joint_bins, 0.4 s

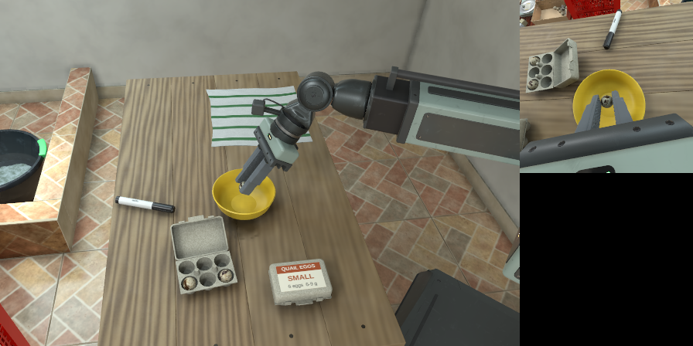R joints -20 45 20 -63 142, 662 308 831, 32 44 -84, 81 -59 0, 23. Torso joints 546. Camera 258 851 1519, 40 -60 -70, -81 -59 4

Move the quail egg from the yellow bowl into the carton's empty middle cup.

128 128 128 128 128 49 143
